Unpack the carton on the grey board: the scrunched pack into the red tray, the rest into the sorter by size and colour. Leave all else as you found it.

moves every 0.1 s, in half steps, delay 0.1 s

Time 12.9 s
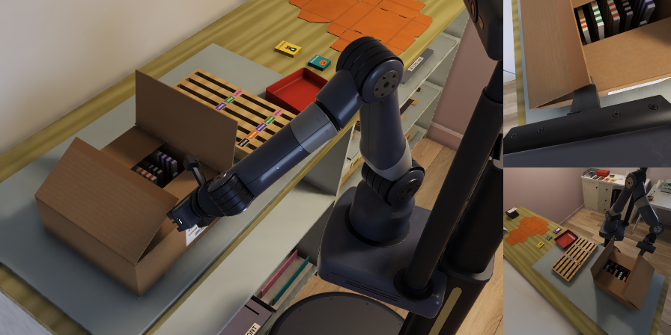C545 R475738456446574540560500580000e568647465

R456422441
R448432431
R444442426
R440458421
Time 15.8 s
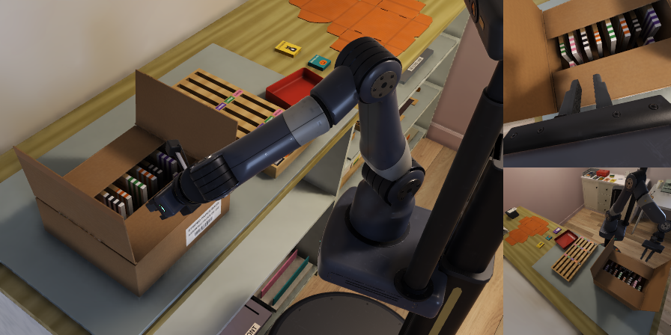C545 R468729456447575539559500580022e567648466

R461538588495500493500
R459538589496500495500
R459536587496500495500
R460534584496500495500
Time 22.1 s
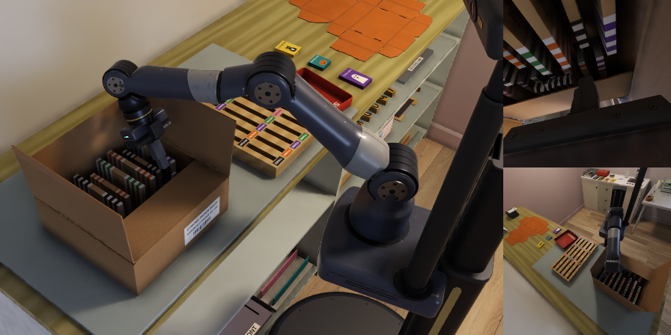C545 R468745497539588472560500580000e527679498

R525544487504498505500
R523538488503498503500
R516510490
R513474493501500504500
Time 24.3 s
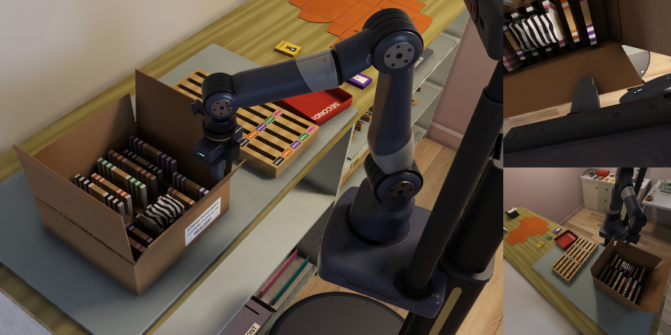C545 R500730474500600501559499580000e579642481

hold
hold
hold
R485500499500508500500
R464502500500518500500
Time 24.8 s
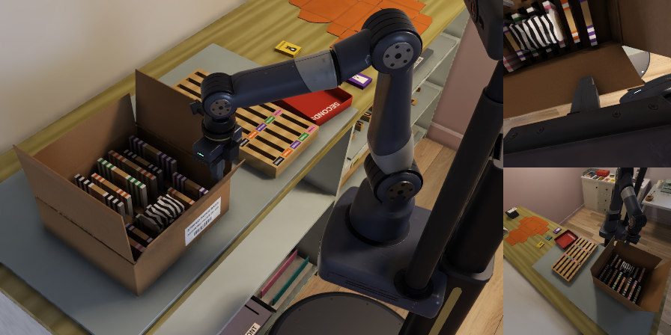C545 R500730474500600501560499580000e579642481

R442504499500528500500
R432504499500534500500
R428504500500536500500
R428504500501538502500
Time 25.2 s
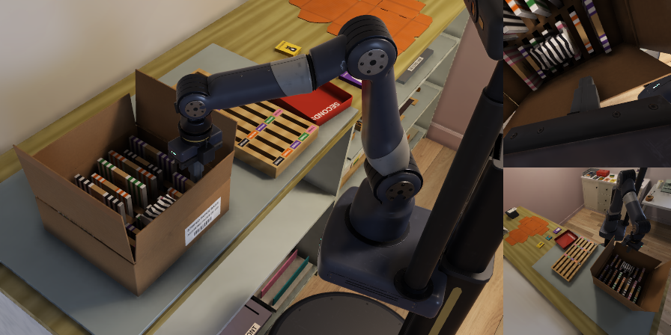C545 R487731473501600501576499565000e568645480

R434504498499538503500
R442504499498538501540
R453506500500538500540
R468508499501536502540
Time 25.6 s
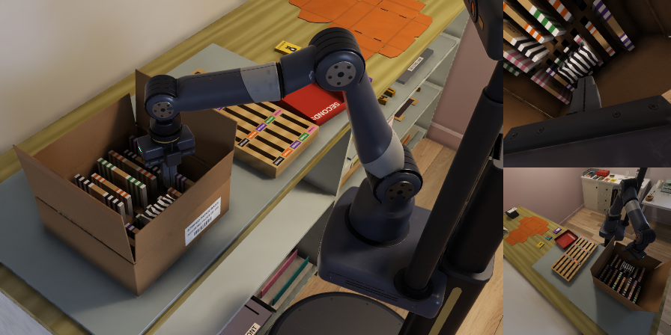C545 R472732473501600501592499540005e555652479

R483506500501536502540
R494506500501538502540
R500508500500538500540
R503508501500536500540
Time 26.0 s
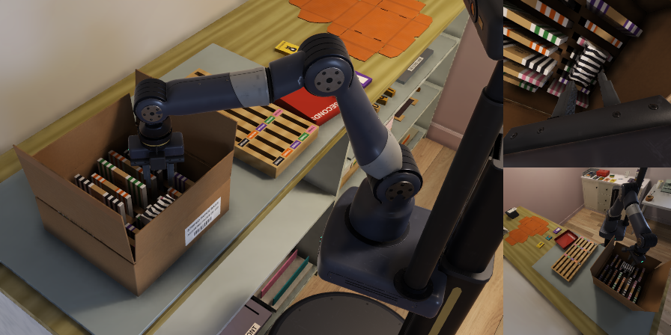C545 R468734472501600501599499512041e550655479

R503508501500536500537
R504508501501538502500
R504510501501536502500
R504508501500536500500
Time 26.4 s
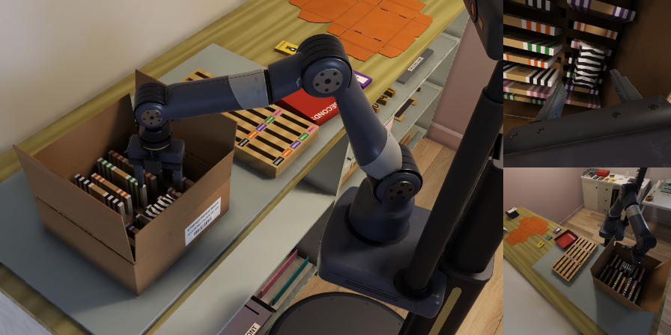C545 R469736472501600501599499484077e549656479

R504508501498536501500
R504508501498538501500
R504508501500538500500
R503508501500536500500
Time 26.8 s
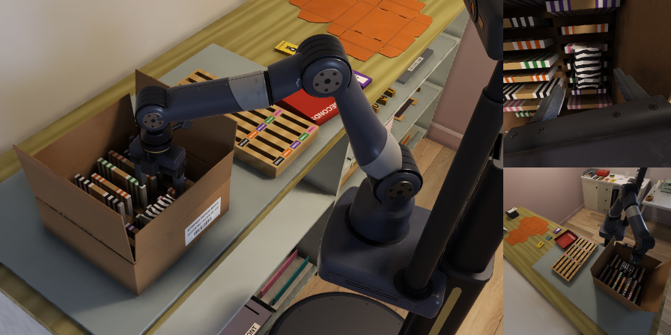C545 R469738472501600500590499457082e549656479

R503506501500528500500
R503504501500520500500
R504502501500512500500
hold
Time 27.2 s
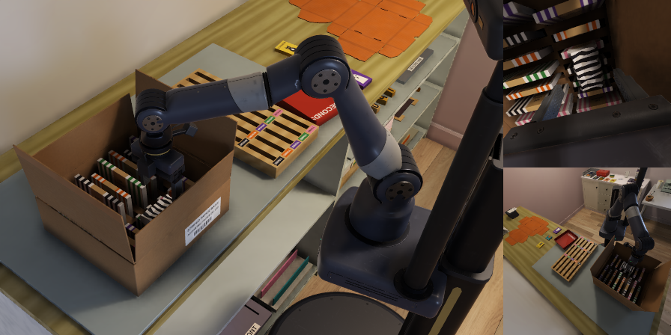C545 R469740472502600500580499440082e548656479

R503498501
hold
R501502502501498502497
R501518502
R501538502
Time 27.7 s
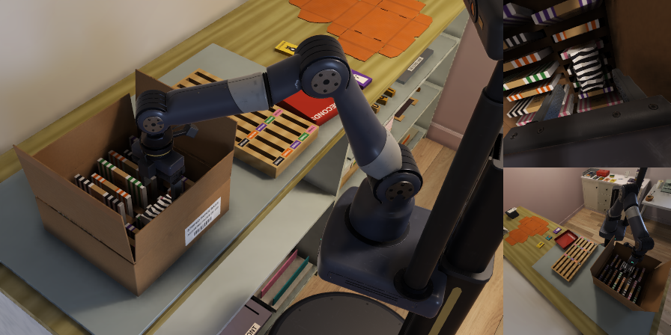C545 R469741472501600501580500440079e548656479

R501556502498500501500
R501564502
R501556502499500503500
R501542502
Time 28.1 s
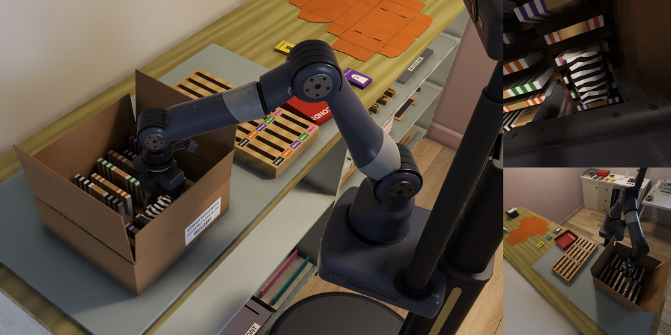C545 R469754472501600500580499440079e545659479

R503522503
hold
R503498501
R503498501500500500463
hold
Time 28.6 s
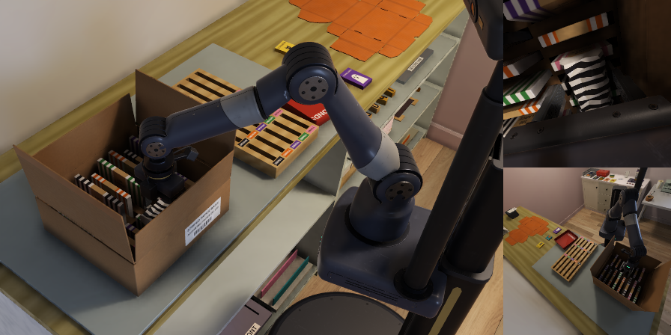C545 R468758472500600500580500440079e543660479

hold
hold
hold
hold
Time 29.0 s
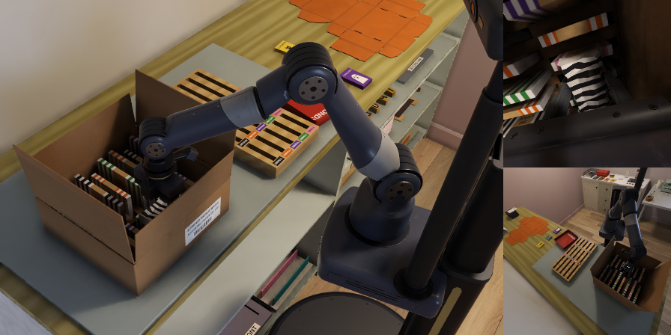C545 R468758472500600500580500440052e543660479

hold
R503498501498500501497
hold
hold
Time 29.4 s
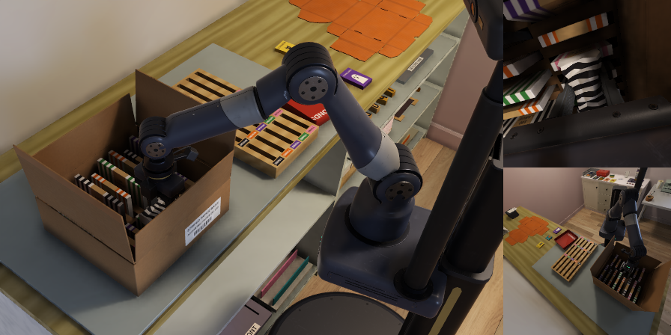C545 R468758472500600499580500440041e543660479

hold
hold
hold
R503472501
R503442501
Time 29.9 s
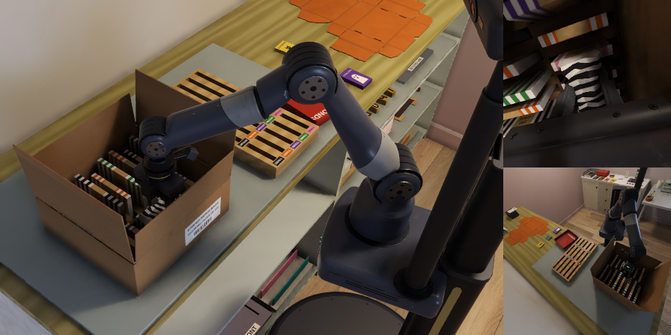C545 R468758472500600499580500440040e543660479

R506414506500496500500
R508406510500492500500
R506436506500494500500
R505478502
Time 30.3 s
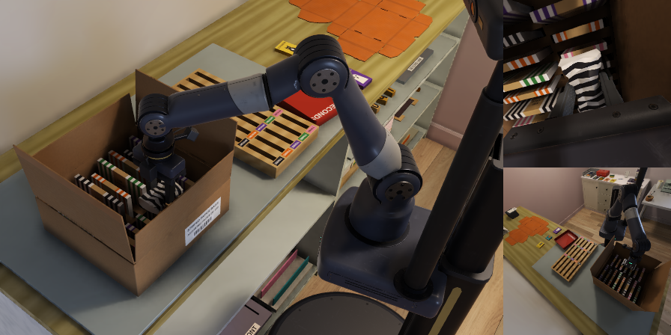C545 R469742473500600499582500443040e549656480

hold
hold
R512460515500484500500
R520422527500468500500
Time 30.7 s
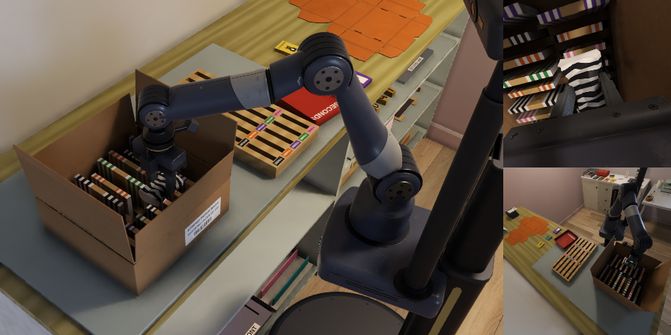C545 R469739473500600499582499443040e550655480

R525412534500464500500
R525420534500464500500
R525422536500462500500
R526424537500462500500
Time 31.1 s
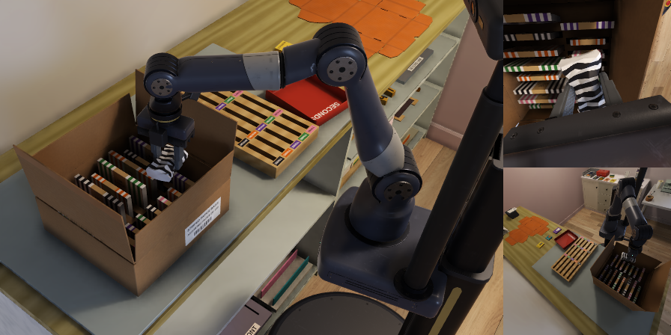C545 R474722480500600499594500466040e557651482

R529430541500462500500
R532436544500464500500
R539442552500462500500
R545452561500462500500
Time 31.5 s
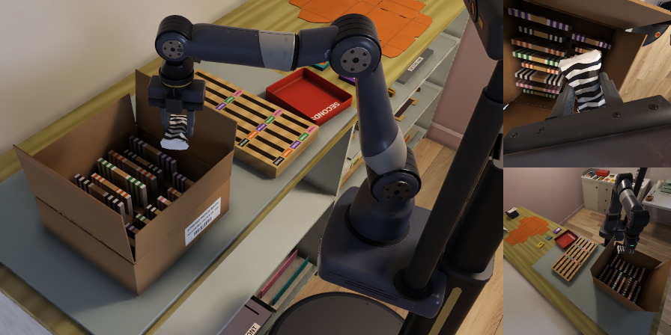C545 R479707488500600499600500494040e564647485

R552466569502464499500
R559476577502464499500
R565488583500464500500
R570498590500466500500
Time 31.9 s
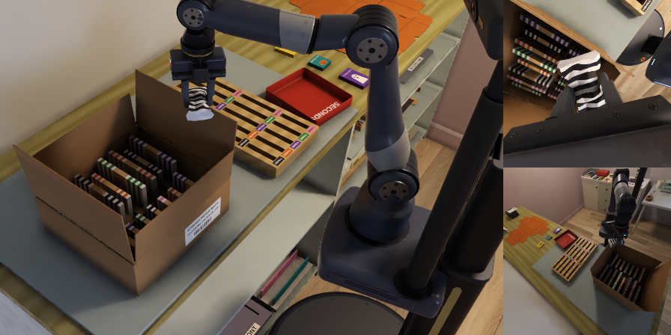C545 R490699503500600499597500523040e573644489

R567508589502470499500
R567514589502472499500
R567522587500474500500
R567526587500476500500
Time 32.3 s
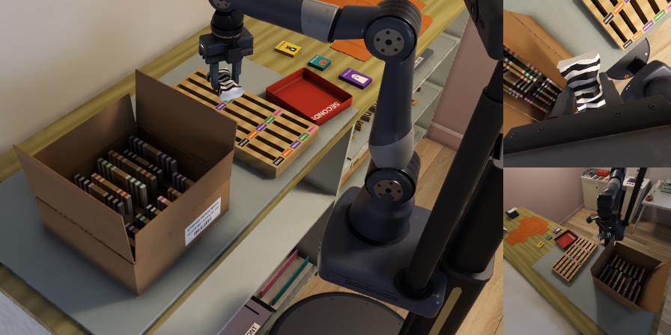C545 R504700522500600499589500545040e583641491

R564532586502480499500
R563536584502484499500
R563540582502486499500
R560544581502486499500
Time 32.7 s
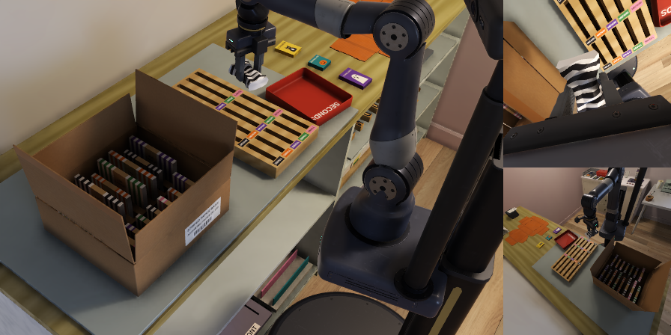C545 R518707541500600499581501558040e587641493

R563546582502486499500
R560544581500488500500
R560544581500488500500
R560546581502486499500
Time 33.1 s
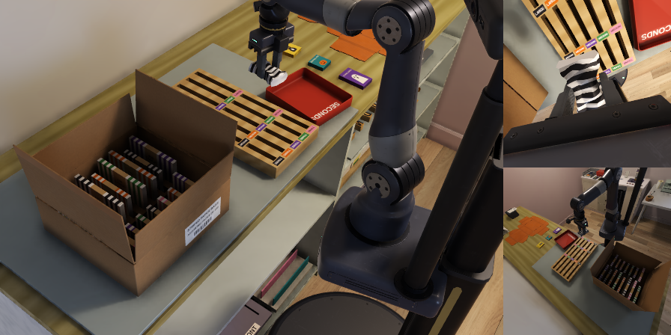C545 R532717559499600499575501566040e588641498

R562544580502486499500
R562544580502488499500
R560546581502488499500
R560546579502488499500
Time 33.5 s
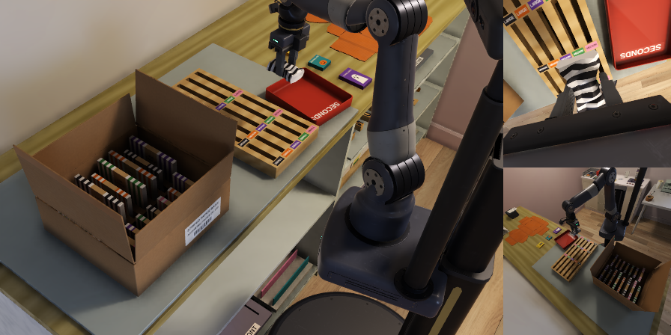C545 R545727577499600500568501573040e587644508

R560548579500488500500
R558550575500490500500
R556556574502494499500
R552558569502496499500
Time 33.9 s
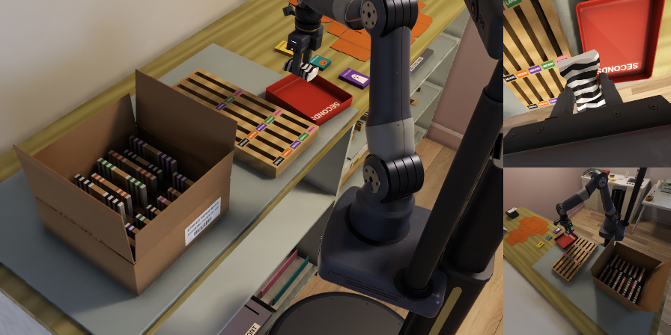C545 R558738594499600499561501579040e586649521

R542550553
R530538536
R515520518
hold
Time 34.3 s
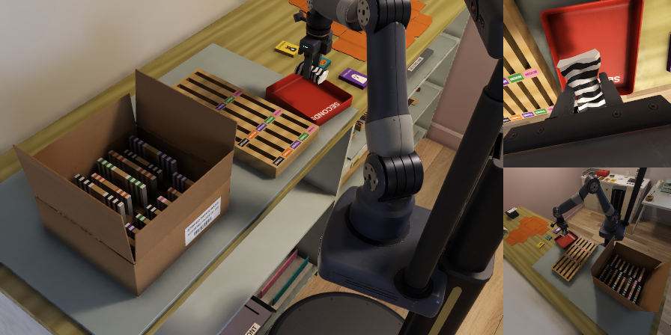C545 R567749606499600499560501580040e587655533

hold
hold
hold
hold
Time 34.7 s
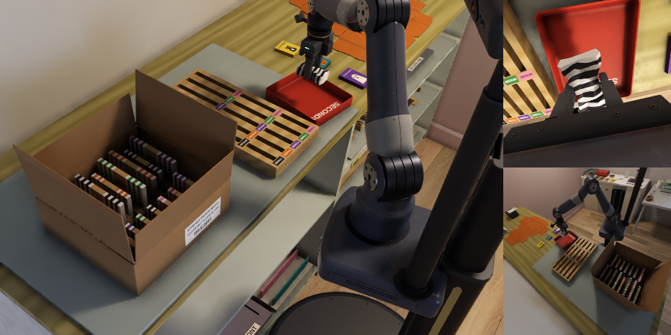C545 R567750607500600500560500580040e587655533

hold
R499498496
hold
hold
hold
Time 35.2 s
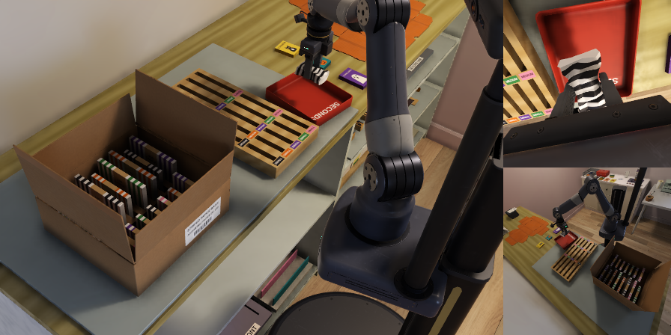C545 R567750607500600500560500580040e587655533

R499516504500506500500
R500534513499514498500
R500558517499520498500
R500576517502522499500
R501578510502514499500
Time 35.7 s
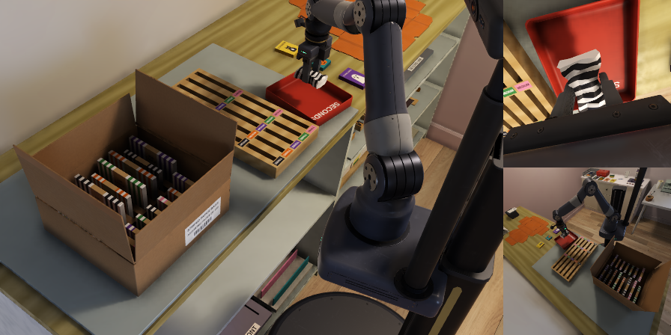C545 R567757609500600499567500574040e586658538

R501564502
R499550498
R499538498
R501522497
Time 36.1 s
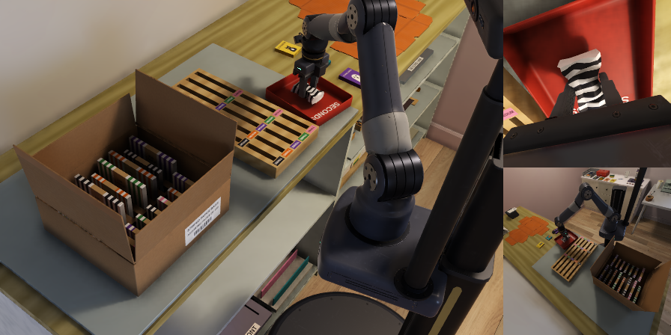C545 R567772611501600500572500570040e584664544

hold
hold
hold
R500498500500500500529
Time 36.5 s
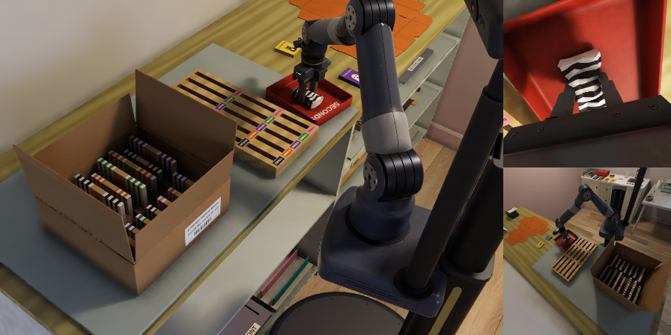C545 R567775611501600500571499570040e584665545

hold
hold
hold
hold
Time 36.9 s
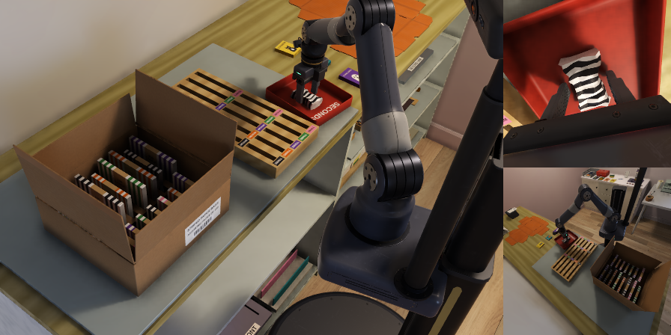C545 R567775611501600500571499570066e584665545

hold
R501484497
R501458497
R499430496
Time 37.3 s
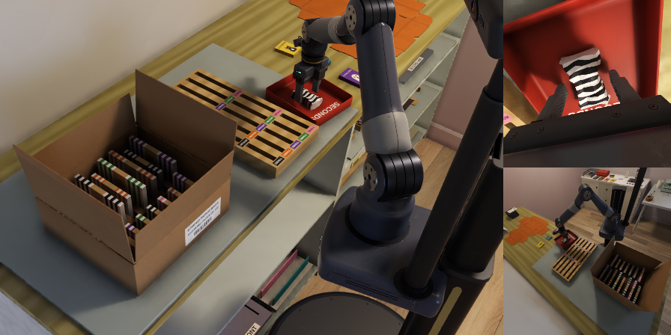C545 R567772611501600500571499570069e584665545

R495408493
R483404476500500500460
R465420449498500501460
R449442429497498499460
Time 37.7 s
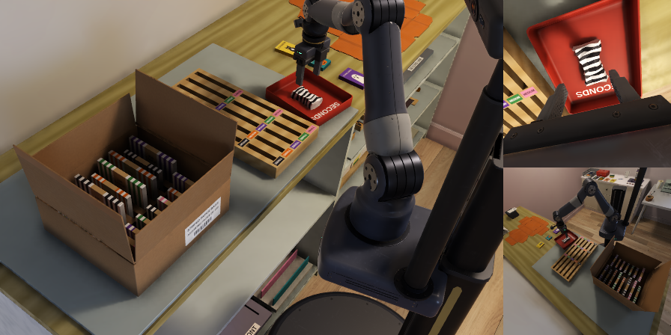C545 R564754607501600500571499570065e585658536

R442448421499498498460
R442452421
R441452417498498501500
R439454418
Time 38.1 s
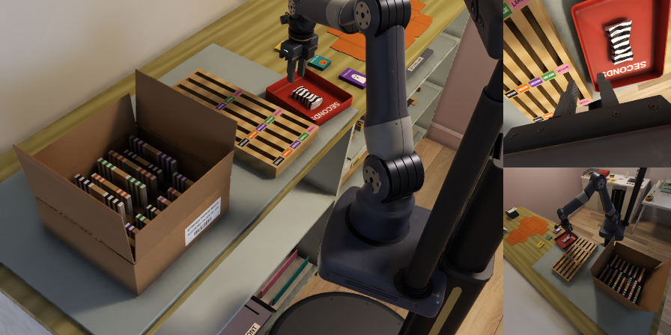C545 R552742590501600500571499571029e584650522

R440454419497498499500
R442454419
R442454421
R442454421498498501500
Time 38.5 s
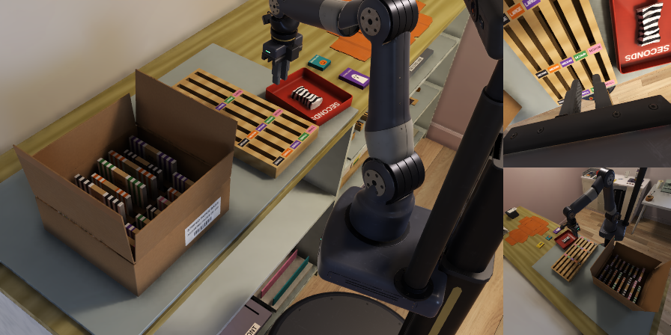C545 R538732572502600499570499572021e583645510

R442454421
R440454419497498499500
R440454419497498499500
R440454421
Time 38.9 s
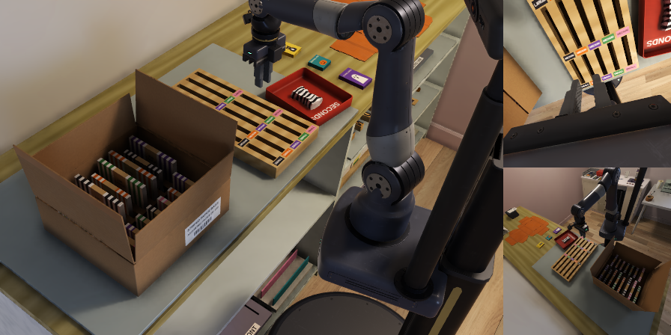C545 R525722554503600498569499573021e584642501

R442454421498498501500
R442454421497498499500
R442454421497498499500
R442456419
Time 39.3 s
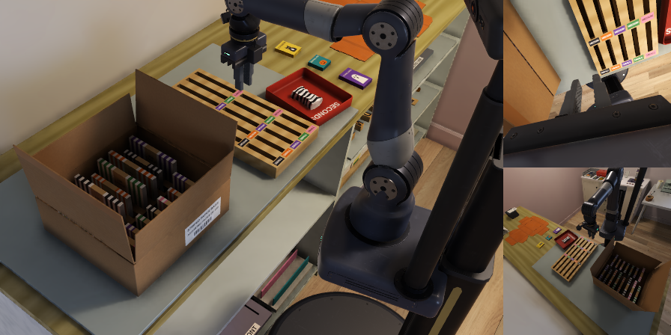C545 R512712536504600498568499574021e582642495

R442458419498498501500
R440462419497496499500
R439468418
R438482414497496499500
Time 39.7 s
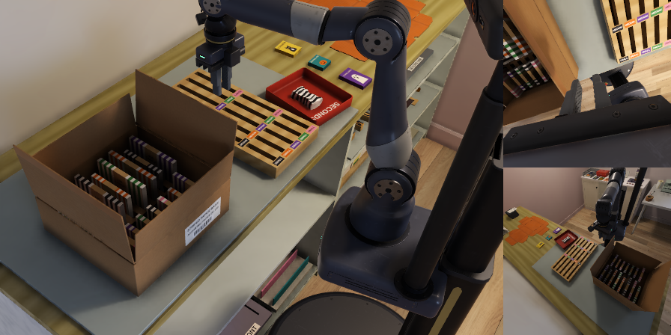C545 R499703518505600497566499575021e577643493

R440502415495494498500
R445530422495494498500
R453560434495496498500
R461580444495496498500
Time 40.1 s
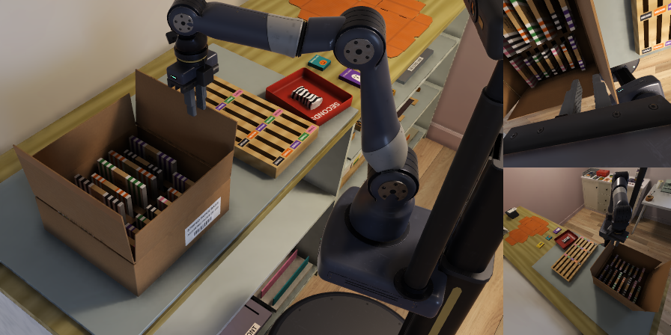C545 R486706500507600495563499578021e566646490

R469592454497494497500
R474598463
R481598471498496501500
R488602479
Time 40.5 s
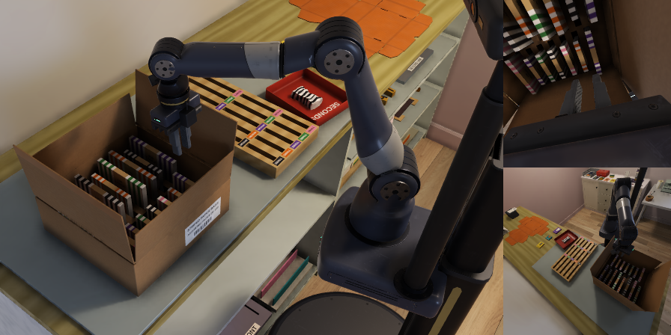C545 R479727490510599493561499579021e557651487

R494604489
R499592498498500501500
R501572502
R503544501
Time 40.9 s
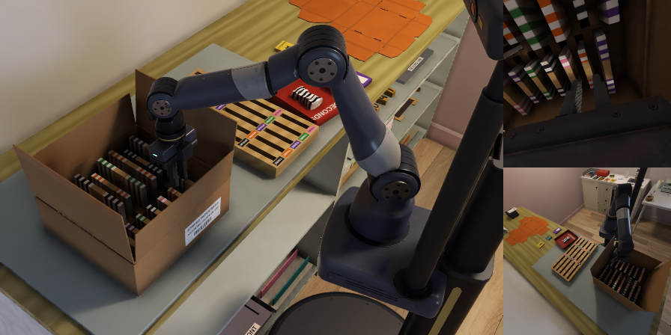C545 R478749488510599492560500580021e549655487

R503516501
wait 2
R503498501
hold
R503498503
hold
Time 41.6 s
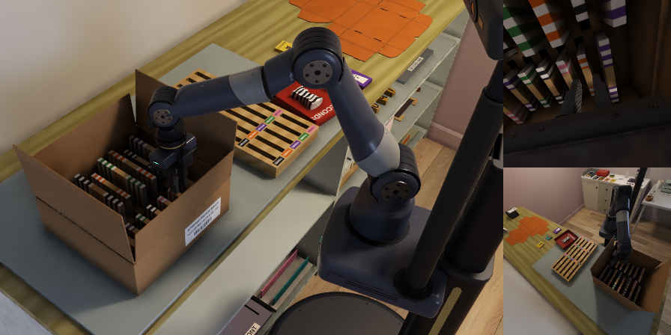C545 R478753488510599492560500580021e547657487

R505498502
hold
hold
R501526502
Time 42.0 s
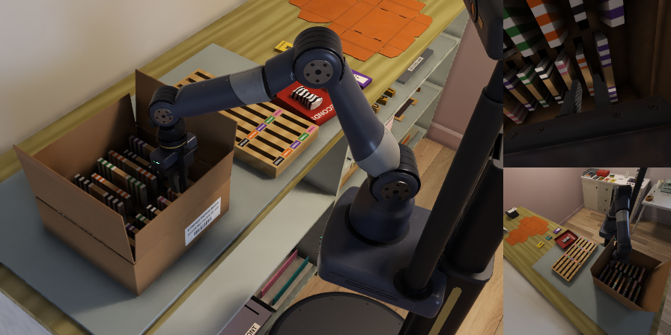C545 R478753488510599492560500580021e548657487

R501552502
R501560502502500499500
R503552501
R502530499
